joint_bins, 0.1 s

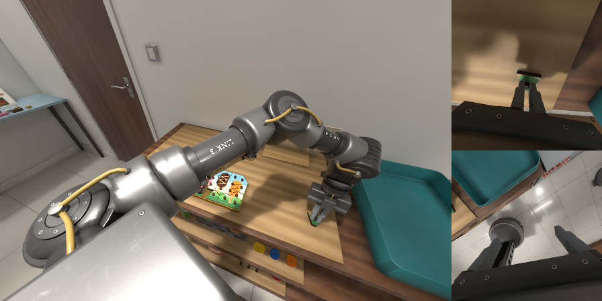R joints -17 138 28 111 -73 42 137, 421 -426 321, 0 0 -100, 0 -100 0, 110. L joints 101 -10 -123 65 -63 38 -3, 527 -18 40, -24 -4 -97, 16 -99 0, 10. Torso joints 661. Base. Head 41 39. Camera 115 55 568, 59 50 -64, 65 -76 0

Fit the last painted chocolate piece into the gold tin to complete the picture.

128 128 128 128 128 128 128 255 130 129 130 129 127 128 131 17 128 128 128 128 128 128
